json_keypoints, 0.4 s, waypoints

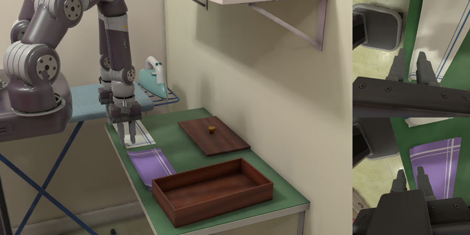R 314 -10 70, -1 -1 -100, 100 -1 -1, 25. L 310 176 67, 0 -1 -100, 100 0 0, 25. Base. Camera 72 -1252 672, 29 87 -39, 94 -33 -3
{"right": {"points": [314.6, -8.9, 189.6, 291.4, -9.5, 69.7, 336.0, -9.8, 69.4]}, "left": {"points": [310.8, 177.6, 186.7, 332.5, 176.3, 66.6, 287.9, 176.2, 66.8]}, "base": [0.0, 0.0, 0.000]}

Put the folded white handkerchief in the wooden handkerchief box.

{"right": {"points": [316.1, 94.2, 172.2, 293.2, 94.0, 52.3, 337.8, 93.6, 52.1]}, "left": {"points": [313.0, 279.4, 170.4, 334.8, 279.1, 50.3, 290.2, 279.0, 50.5]}, "base": [0.0, 0.2, 0.000]}
